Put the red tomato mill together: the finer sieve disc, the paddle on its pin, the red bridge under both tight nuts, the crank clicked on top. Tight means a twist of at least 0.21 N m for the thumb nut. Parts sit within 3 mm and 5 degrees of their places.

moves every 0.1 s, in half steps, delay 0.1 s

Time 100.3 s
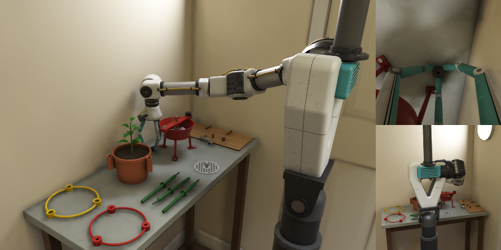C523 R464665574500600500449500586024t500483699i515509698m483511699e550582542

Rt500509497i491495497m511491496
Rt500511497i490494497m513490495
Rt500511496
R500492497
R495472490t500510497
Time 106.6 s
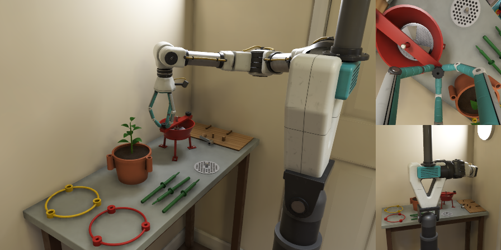C523 R479629556500600500455500411021t500484699i513508698m484510698e571564558

R500500494499656501500t499518494m522481490
R500500494500656500500e498514496
R498500496500656500500t499519494m524480489
R498500496500656500500t499519494m523480489
R498500496500656500500
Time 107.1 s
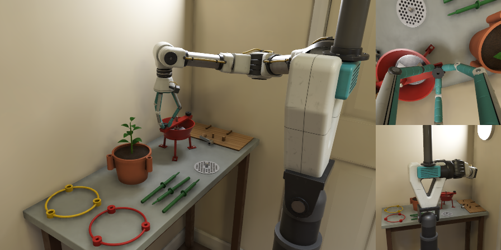C523 R479629556500600500400500494021t500484698i513508698m484510698e570566557

R497500497499656501500t499518494i481490492m522481490
R497500497500656500500e495516493
R499500499500656500500
R499500499500656500500t499518494i482490493m523481489
R499500499499656501500
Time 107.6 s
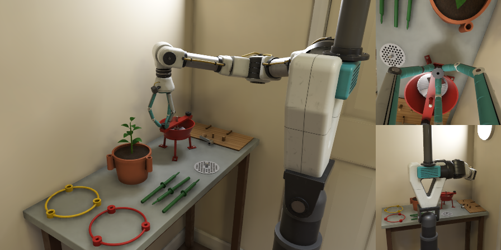C523 R478629556500600500444500583021t500484698i513508698m483509698e569570556

R500500500499656501500t499519493i482489492
R500500500500656500500e498520493
R500500500500656500500
R500500500500656500500t499520493i481489492m525479488
R501500499501650501500
